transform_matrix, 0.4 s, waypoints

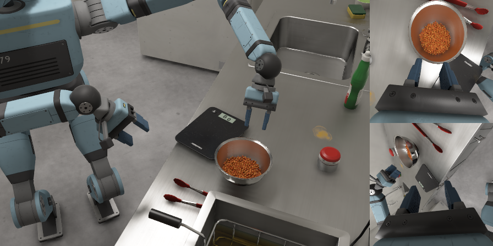R 592 242 191, 18 65 -74, -13 -73 -67, 55. L 645 596 142, 38 -35 -85, -63 -78 4, 41. Camera 1401 62 956, -69 28 -67, 38 92 -1
right matrix: 0.976 -0.125 0.179 0.592 -0.213 -0.730 0.649 0.242 0.049 -0.671 -0.739 0.191; gripper: 0.055
left matrix: 0.678 -0.628 0.383 0.645 -0.521 -0.777 -0.353 0.596 0.519 0.040 -0.854 0.142; gripper: 0.041

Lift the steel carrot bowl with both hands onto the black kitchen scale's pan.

right matrix: 0.940 -0.116 0.321 0.652 -0.341 -0.321 0.883 0.341 0.001 -0.940 -0.341 0.127; gripper: 0.042
left matrix: 0.808 -0.389 0.442 0.738 -0.311 -0.920 -0.240 0.594 0.500 0.056 -0.864 0.121; gripper: 0.050
